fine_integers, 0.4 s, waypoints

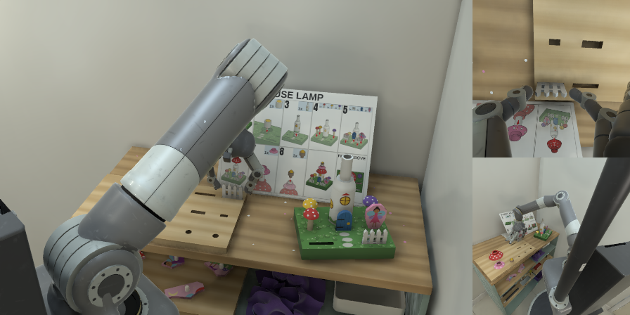R 597 295 62, -2 3 -100, -58 81 3, 64, tips 0 -45 176, 30 125 157, 0 43 178, -30 124 158. Camera -173 -591 828, 57 65 -50, 75 -66 0
59659,29493,6250,9602,-29812,-482,6428,0,-4484,17568,3034,12496,15675,0,4274,17820,-3034,12353,15811

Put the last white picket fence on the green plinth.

59676,29489,6056,9596,-29822,-481,5447,0,-3984,17568,3034,12505,15703,0,3774,17820,-3034,12531,15685
